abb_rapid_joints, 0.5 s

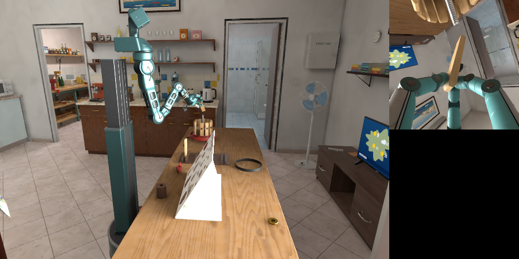R joints -45 6 137 -21 -102 -44, 422 308 314, 58 73 -34, -35 61 71, 7, tips 0 -18 152, 6 4 148, -9 5 149. Torso joints 798. Base. Camera 530 -1554 635, -8 96 -28, 100 8 0
MoveAbsJ [-44.8,6.1,136.7,-21.1,-102.5,-43.7], vmax, fine, tool0;
g_MoveTo 6.8;
Set_thumb [0.0,-17.8,152.1];
Set_index [6.4,3.7,148.0];
Set_middle [-8.5,4.9,149.0];
Set_torso [797.8];
Set_base [0.0,0.0,0.0];

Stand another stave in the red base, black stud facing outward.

MoveAbsJ [-47.0,6.5,136.5,-23.4,-101.2,-51.7], vmax, fine, tool0;
g_MoveTo 16.6;
Set_thumb [-1.0,21.1,123.1];
Set_index [-2.6,-16.3,138.0];
Set_middle [9.5,-20.1,128.1];
